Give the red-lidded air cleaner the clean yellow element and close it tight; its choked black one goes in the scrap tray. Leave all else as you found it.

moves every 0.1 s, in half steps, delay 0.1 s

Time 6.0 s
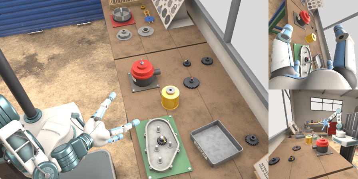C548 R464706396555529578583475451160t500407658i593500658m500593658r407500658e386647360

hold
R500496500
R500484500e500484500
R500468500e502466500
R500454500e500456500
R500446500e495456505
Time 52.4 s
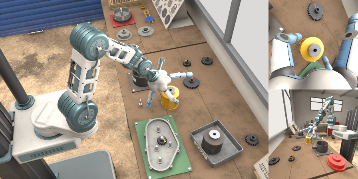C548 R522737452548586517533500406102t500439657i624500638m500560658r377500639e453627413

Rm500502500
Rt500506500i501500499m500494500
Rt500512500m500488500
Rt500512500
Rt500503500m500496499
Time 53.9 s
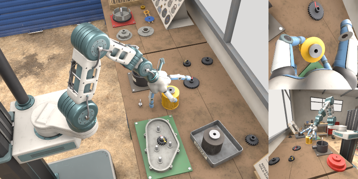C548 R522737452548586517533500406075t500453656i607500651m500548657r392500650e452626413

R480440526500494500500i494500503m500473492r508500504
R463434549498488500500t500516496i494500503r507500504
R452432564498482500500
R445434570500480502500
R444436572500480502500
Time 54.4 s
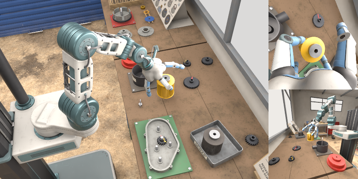C548 R514720463547586521542499409075t500453656i599500655m500548657r401500655e441622408

R444436572500482500500
R445436574500482500500
R445438574500480500500e489498499
R446438573500480500500
R447442569500482500500
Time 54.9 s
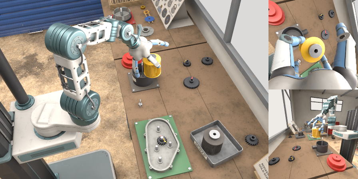C548 R501705480543586528556499417075t500453656i599500655m500548657r402500656e436621407

R452464562500484502500
R461492549500486502500
R480518526500492500500
R494530510
R500524500
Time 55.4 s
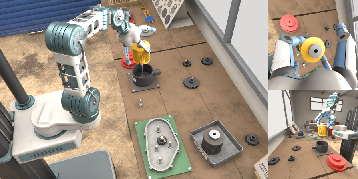C548 R490700494539586533566499425075t500453656i599500655m500548657r402500656e436621412

hold
hold
hold
R500518500
R498540500
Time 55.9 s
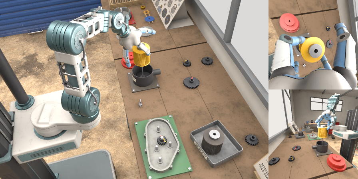C548 R490702494539586534566500425075t500453656i599500655m500548657r402500656e436621412

R498558500
R498566500
R500568500
R500562498
R500548498
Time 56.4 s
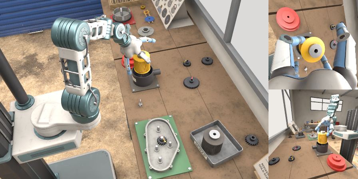C548 R490717495539586533566500425075t500453656i599500655m500548657r402500656e439622418

R500536498
R500530498
R500528500
R500528500
R498528500
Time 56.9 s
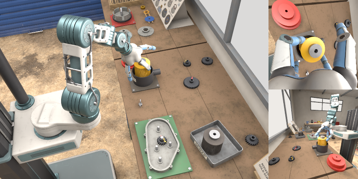C548 R490728494539586534566500425075t500453656i599500655m500548657r402500656e441624425

R498528499
R500524498
R500514500
hold
hold
